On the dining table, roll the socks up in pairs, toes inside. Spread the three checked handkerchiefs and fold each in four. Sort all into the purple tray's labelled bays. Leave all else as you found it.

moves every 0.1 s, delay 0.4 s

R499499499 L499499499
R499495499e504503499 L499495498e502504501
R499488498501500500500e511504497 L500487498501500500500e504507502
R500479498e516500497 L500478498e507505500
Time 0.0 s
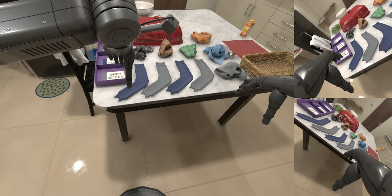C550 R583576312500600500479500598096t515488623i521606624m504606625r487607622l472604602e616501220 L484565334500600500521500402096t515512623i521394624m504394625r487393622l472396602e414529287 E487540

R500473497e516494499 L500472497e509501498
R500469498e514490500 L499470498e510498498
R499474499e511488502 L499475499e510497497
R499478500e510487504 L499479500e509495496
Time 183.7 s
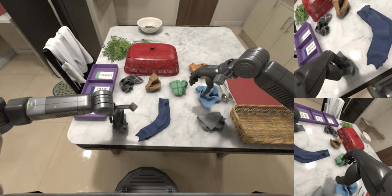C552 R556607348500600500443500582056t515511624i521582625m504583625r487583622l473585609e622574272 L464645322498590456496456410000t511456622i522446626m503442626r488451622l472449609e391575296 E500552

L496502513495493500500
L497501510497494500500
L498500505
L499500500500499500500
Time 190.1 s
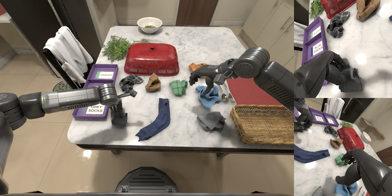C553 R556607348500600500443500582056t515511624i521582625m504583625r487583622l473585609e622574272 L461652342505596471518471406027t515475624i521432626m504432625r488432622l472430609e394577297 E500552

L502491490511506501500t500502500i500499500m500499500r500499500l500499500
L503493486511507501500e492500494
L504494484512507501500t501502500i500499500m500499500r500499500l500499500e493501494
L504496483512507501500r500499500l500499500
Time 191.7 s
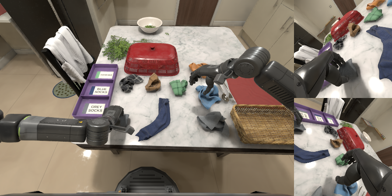C553 R556607348500600500443500582056t515511624i521582625m504583625r487583622l473585609e622574272 L464644326502598519490519402038t515480624i521426626m504427625r488426622l472424609e384580286 E500552

L501498499499501500500
L505493496496506501500e500490505
L509488494494511501500i500501500e499484507
L511487493493513501500e499483507
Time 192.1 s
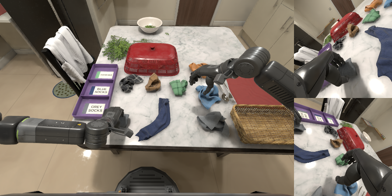C553 R556607348500600500443500582056t515511624i521582625m504583625r487583622l473585609e622574272 L464644326502598519489519402038t515480624i521426626m504427625r488426622l472424609e384580286 E500552

L513490492493513502500e501486509
L513492492493512502500
L514496492493513502500
L517499492494516503500
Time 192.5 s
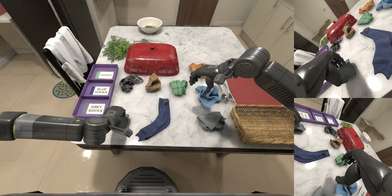C552 R556607348500600500443500582056t515511624i521582625m504583625r487583622l473585609e622574272 L467641324503599512477512403037t515480624i521427626m504427625r488426622l472424609e383575288 E500552

L520501490495518503500
L523503488495519504500
L524505488495518504500
L525507488495519504500e523494521
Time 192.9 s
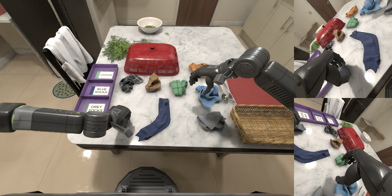C553 R556607348500600500443500582056t515511624i521582625m504583625r487583622l473585609e622574272 L472639321501600503461503408037t515480624i521427626m504427625r488426622l472424609e385571291 E500552

L524509488495519504500e525493521
L522509490495519504500
L519509491495519504500
L514509493495519504500
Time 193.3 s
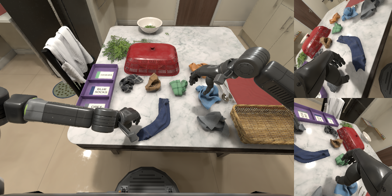C553 R556607348500600500443500582056t515511624i521582625m504583625r487583622l473585609e622574272 L482641316495600496438494422037t515480624i521427626m504427625r488426622l472424609e391570298 E500552

L509509495496516504500t500499500l500501500
L504509498497509502500
L501509498
L499509499499500501500
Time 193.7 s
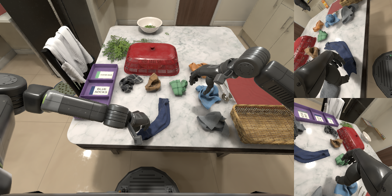C553 R556607348500600500443500582056t515511624i521582625m504583625r487583622l473585609e622574272 L490645312487599492420484442037t515480624i521427626m504427625r488426622l472424609e401567306 E500552

L498509499m500501500r500501500
L499510499500500501500
L499509499
L499505499
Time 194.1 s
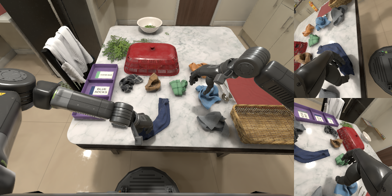C553 R556607348500600500443500582056t515511624i521582625m504583625r487583622l473585609e622574272 L492649311483598490414480453037t515479624i521427626m504427625r488426622l472425609e406565309 E500552

L499501500500500500500
hold
hold
L499500499
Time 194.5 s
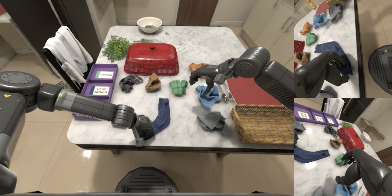C553 R556607348500600500443500582056t515511624i521582625m504583625r487583622l473585609e622574272 L492653311481598489415478453036t515479624i521427626m504428625r488427622l472425609e407568309 E500552

hold
L498500498m500499500
L497500496500499500500
L495501494500498500500t500501500r500499500l500499500
L494501491500497500500i500499499m500499500e496502497
L493501489501497500500
L492501486501496499500
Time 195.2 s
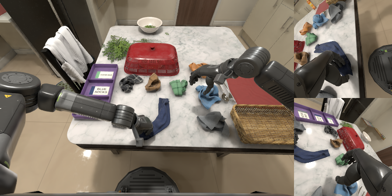C553 R556607348500600500443500582056t515511624i521582625m504583625r487583622l473585609e622574272 L491653311481598489415478453036t515479624i521428626m504428625r488427622l472425609e407569308 E500552

L491501484500494499500
L490501482500494499500i499500501m500499501
L489500481501494499500i499499501
L489501481501494499500i500499501
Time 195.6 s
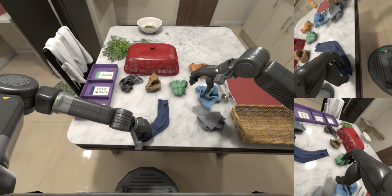C553 R556607348500600500443500582056t515511624i521582625m504583625r487583622l473585609e622574272 L490654308482598489416479450037t515480624i521427625m504427625r488426622l472424609e405570307 E500552

L489501481501494498500
L490502482501494498500
L490502482501494499500t500501500i500499500m500499500r500499500l500499500
L490502482501494499500e491509489
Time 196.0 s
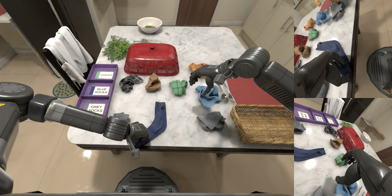C553 R556607348500600500443500582056t515511624i521582625m504583625r487583622l473585609e622574272 L486653302485598489420481443038t515480624i520427625m504426625r488426622l472424609e400574303 E500552

L491501485501496499500
L495501492501498499500
L498500497i500501500
Lm501500500
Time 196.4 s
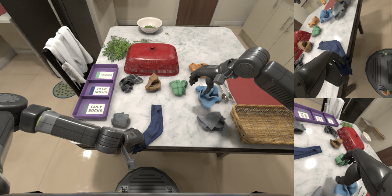C552 R556607348500600500443500582056t515511624i521582625m504583625r487583622l473585609e622574272 L483654295488599490425484436039t515480624i521426626m504426625r488426622l472424609e395578298 E500552

hold
hold
hold
L499500500500500499500i500499500
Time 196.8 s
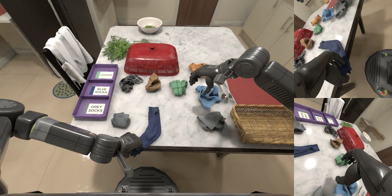C552 R556607348500600500443500582056t515511624i521582625m504583625r487583622l473585609e622574272 L481654291490599491427487433040t515480624i521425626m504425625r488425622l472423609e393580295 E500552

L498502499505500495500m499500500
L497504498510500490500t500501500m499499500r500499500l500499500
L496505497512500487500
L495505497512500486500t500502500i500498500m500497500r500498500l500498500
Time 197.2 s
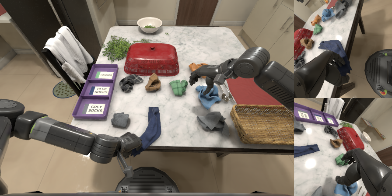C552 R556607348500600500443500582056t515511624i521582625m504583625r487583622l473585609e622574272 L481654291490599491427486433040t515480624i521426626m505425625r488425622l472423609e393580295 E500552

L496505498513500486500
L497505499513500486500i501497499m500497500
L497505499513500486500i501498500m500497501e486510467
L497506499513500486500i500499500m500498501e489510469
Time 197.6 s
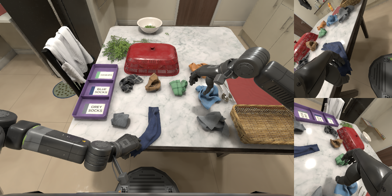C552 R556607348500600500443500582056t515511624i521582625m504583625r487583622l473585609e622574272 L480656291504600504427506432040t515481624i521426625m504426625r487425622l472423610e384585283 E500552

L498506498512500486500i500501500
L498506499512500486500m500501500r500501500l500501500
L499507500513499486500t501496500i500502500r500505500l500505500
L499507500513499487500t500499500m500502500r500501500l500501500
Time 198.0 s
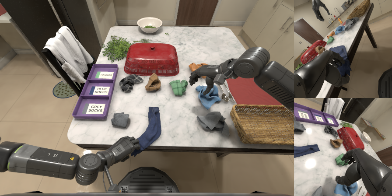C552 R556607348500600500443500582056t515511624i521582625m504583625r487583622l473585609e622574272 L480657292521596520430529435044t515482624i521423625m504423625r487423622l472421610e379588273 E500552

L500506500512500487500t500497500r500504500l500504500
L501505501512500487500t500499500i500502500m500502500r500501500l500501500
L502502501508500491500t500497500m500501500r500504500l500503500
L502500502504500495500t501489498i500505499m500503499l500502500
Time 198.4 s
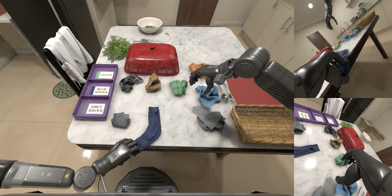C552 R556607348500600500443500582056t515511624i521582625m504583625r487583622l473585609e622574273 L480659292539585536438553442043t515482624i521424625m504423625r487425622l472423610e377593262 E500552

Lt500497500i500504500m500505500
L502499502501500499500t500498500i500504500r500504500l500503500
L501498502501500499500i500503501m500504501
L501497502501500498500t500498500i500504500m500505500r500505500l500504500
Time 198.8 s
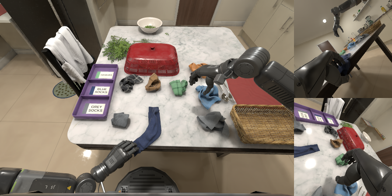C552 R556607348500600500443500582056t515511624i521582625m504583625r487583622l473585609e622574273 L481660292552571548448570452039t515479624i521426625m504425625r487427622l472426610e380598259 E500552

L501497502i500504500m500505500
L502498502501500499500t500497501i500505500m500505500r500505500l500505500
L502497502501500499500t500497500i500504500m500505500
L501497502501500499500t500496500i500505500m500505500r500504500l501505500
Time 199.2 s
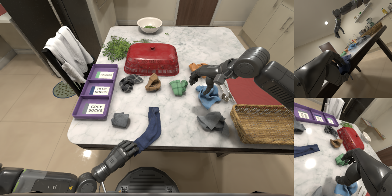C552 R556607348500600500443500582056t515511624i521582625m504583625r487583622l473585609e622574273 L482660293554568550450573454029t515474624i521431625m504430625r487432622l472430610e380599260 E500552

L501497502500500500500t500495500m500505500
L501497502498500502500i500505500m500505500r500504500l500504500
L502496502497500503500t499496500
L502496502497500503500t500494498i500503499m500502499r500505500l500505500
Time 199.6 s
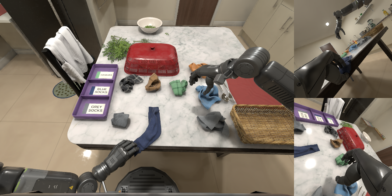C552 R556607348500600500443500582056t515511624i521582625m504583625r487583622l473585609e622574272 L482659294555567550451574454021t515472624i521436625m504435626r487436622l472434610e381599260 E500552

L502497503497500503500t501482494i499509497m500506498r500506500l500506500
L502497502497500503500t503473488i499514494m500508496
L501497501t503474487i499514494m500508496
Lt503476488m500507497r500502499
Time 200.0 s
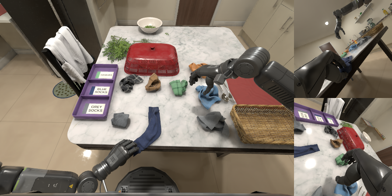C552 R556607348500600500443500582056t515511624i521582625m504583625r487583622l473585609e622574273 L483658294553569549449572453009t515466624i521442625m504441626r487441622l472439610e380598260 E500552

Ll500501500
Li499515494
Lt503476488m501507497r500501500l500502500
Li499516494r500502500
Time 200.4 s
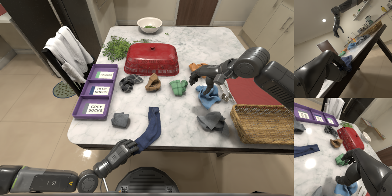C552 R556607348500600500443500582056t515511624i521582625m504583625r487583622l473585609e622574273 L484657295551573547447569451000t516458622i521444624m504445624r487446622l472445610e379597260 E500552

L500500501
L500500502t502475488m500508497
Li497516493l500501500
Lt501478490i497515494m500507497r500501500
Lt501483493i497513495m500506498r500502500
Lt500488495i498510496m500505498l501501500
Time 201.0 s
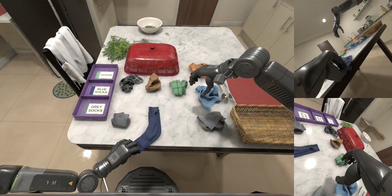C552 R556607348500600500443500582056t515511624i521582625m504583625r487583622l473585609e622574273 L484657295551573547447569451000t517457622i523445625m505446624r487449622l472447610e379597260 E500552

Lt500493498i498508498m500503499
Lt499498500i499505499m501502500
hold
Lt499496499r500502500l500501500
Lt499495499i499506498m500503499
Lt499493498i499507498
Lt500492497i499508497m500504498
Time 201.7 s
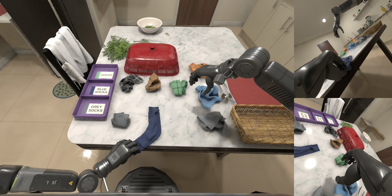C552 R556607348500600500443500582056t515511624i521582625m504583625r487583622l473585609e622574273 L484656295551572547447569451000t516458623i521444626m504446625r487450622l473449610e379597260 E500552

Lt500491497r501502499l500501500
Lt500490496i500509497m500504498
L499502501499500501500t500493497i500507497m500503498r500500499l500499500
L498502501498500502500t499499499i500503498m500500499r500496500l500495500
L497502500497500503500t498506501i499497500m500495500r500490500l500491500
L497502500497500504500t498505501i499498500m500497500r501493500
L497502499497500503500t498510501i499493500m500493500r501491499l500492500
L498502499497500503500t499504501i500498500m500497500r500497500l500496500
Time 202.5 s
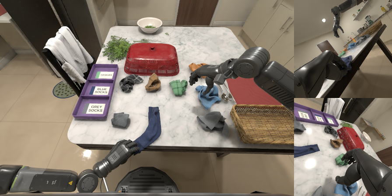C552 R556607348500600500443500582056t515511624i521582625m504583625r487583622l473585609e622574273 L484657295550574546446568450000t517459623i522445626m504446625r487449622l473448610e379597260 E500552

L498502500497500503500t500506500i500494500m501492500r500494500l500494500
L499502500498500503500t500501500i500498500m500496500r500498500l500497500
L499503500499500501500t500506500i500493500m500491500r500494500l500493500
L499503500501500499500t500502500i500497500m500496500r500498500l500497500
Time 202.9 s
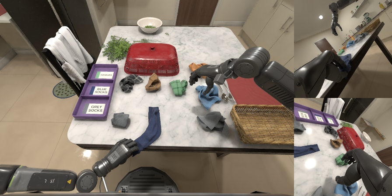C552 R556607348500600500443500582056t515511624i521582625m504583625r487583622l473585609e622574273 L483657294547577543443564448011t515466624i521440625m504440625r488440621l473439610e378596260 E500552

L499503501502500497500t500507500i500491500m500491500r500494500l500493500
L499503501502500497500t500502500i500495500m500496501r500498500l500498500
L499504500502500497500t500507500i500491499m500491500r500493500l500493499
L499504499502500497500t500503500i500498500m500496500r500497500l500497499
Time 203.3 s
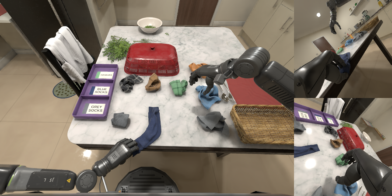C552 R556607348500600500443500582056t515511624i521582625m504583625r487583622l473585609e622574273 L482659294545579542442562447023t515471625i521434626m504432625r488434622l473432610e378596260 E500552

L499504500503500497500t500507500i500496500m500493500r500494500l500493500
L500504501505500495500t500504500i500499500m500496500r500497500l500496500
L500505502506500494500t501506500i500496500m500494500r500493500l500494500
L501504502505500494500i500496500r500496500
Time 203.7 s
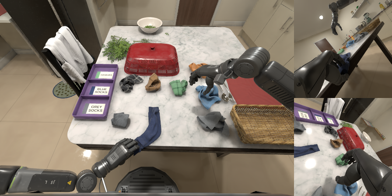C552 R556607348500600500443500582056t515511624i521582625m504583625r487583622l473585609e622574272 L482660294548575545445566449037t515477625i521426625m504423625r488428622l472426609e379597259 E500552

L500502501503500497500t500503500m500499500
Li500498500m500503501
Lm500504501
Lm500504500
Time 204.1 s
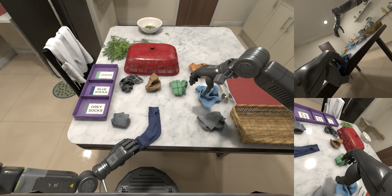C552 R556607348500600500443500582056t515511624i521582625m504583625r487583622l473585609e622574273 L482661295553569549449573454047t515482625i521423625m504418625r488422622l472421609e381599260 E500552

L500500501i500501500m500504500
L501500501t500498500i500504500m500505500r500503500l500503500
L502499501t500494499i500502500m500502499r500504500l500504500
L502498500499500500500t500499500m500502500r500501500l500501500
L502497500t500497500i500505500m500505500r500503500l500503500
L502496501t500497500r500505500l500505500
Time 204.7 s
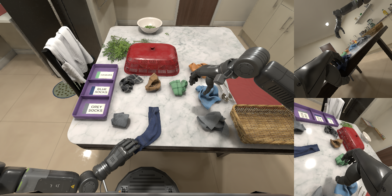C552 R556607348500600500443500582056t515511624i521582625m504583625r487583622l473585609e622574273 L482661295554567551451574455049t515484625i521420625m504420626r488421622l472419609e381600260 E500552

L502496501499500501500t500496500i500505500m500505500
L501496501497500503500t500496500i500505500m500506500r500505500l500505500
L501495502494499506500t500496500i500505500m500506500
L501494502491499510500t500496500i500505500m500506500r500505500l500504500e494491503
